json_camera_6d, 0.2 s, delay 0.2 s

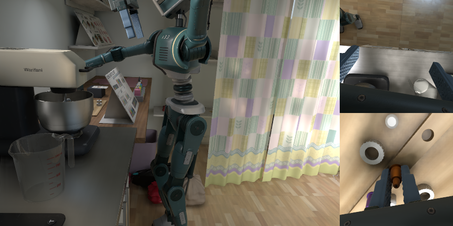R -620 -72 1601, -5 96 29, 57 -21 80, 17. L -102 -237 732, 27 93 26, -8 29 -95, 110. Base. Camera 1321, 5 -95 -30
{"right": {"position": [-0.620, -0.072, 1.601], "rotation": [-0.823, -0.205, 0.530, 0.566, -0.214, 0.796], "gripper": 0.017}, "left": {"position": [-0.102, -0.237, 0.732], "rotation": [0.959, -0.236, -0.155, -0.083, 0.291, -0.953], "gripper": 0.110}, "base": [0.000, 0.000, 0.000]}

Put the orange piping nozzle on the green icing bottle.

{"right": {"position": [-0.612, -0.095, 1.601], "rotation": [-0.823, -0.205, 0.530, 0.567, -0.214, 0.796], "gripper": 0.008}, "left": {"position": [-0.102, -0.237, 0.732], "rotation": [0.959, -0.236, -0.155, -0.083, 0.291, -0.953], "gripper": 0.110}, "base": [0.000, 0.000, 0.000]}
